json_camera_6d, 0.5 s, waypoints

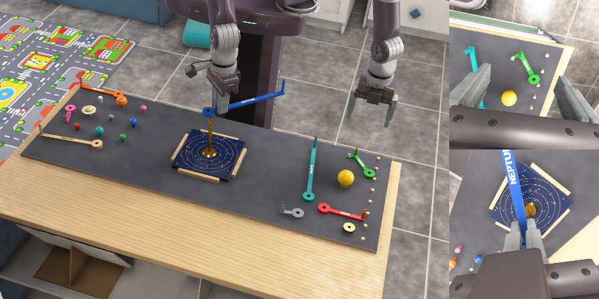R -10 -117 1603, -5 74 67, 44 62 -65, 11. L 402 -90 1626, -5 74 67, 95 24 -20, 94. Base. Camera 1156, 5 -74 -67
{"right": {"position": [-0.010, -0.117, 1.603], "rotation": [0.897, -0.266, 0.354, 0.440, 0.621, -0.648], "gripper": 0.011}, "left": {"position": [0.402, -0.090, 1.626], "rotation": [0.313, -0.625, 0.715, 0.949, 0.242, -0.204], "gripper": 0.094}, "base": [0.000, 0.000, 0.000]}

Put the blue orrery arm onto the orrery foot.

{"right": {"position": [-0.006, -0.055, 1.650], "rotation": [0.897, -0.267, 0.352, 0.439, 0.617, -0.653], "gripper": 0.000}, "left": {"position": [0.401, -0.091, 1.626], "rotation": [0.313, -0.625, 0.715, 0.949, 0.241, -0.204], "gripper": 0.094}, "base": [0.000, 0.000, 0.000]}
